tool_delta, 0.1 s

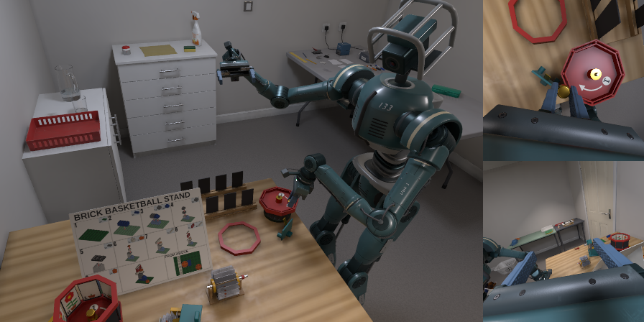R 0 475 1203, 13 7 -99, -99 5 -13, 110. L 223 892 1009, -30 95 6, 15 -1 99, 22. Base. Camera 1789, 2 57 82, 100 -3 0

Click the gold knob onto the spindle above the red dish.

R500500500 L526544509495501513479 B500500500
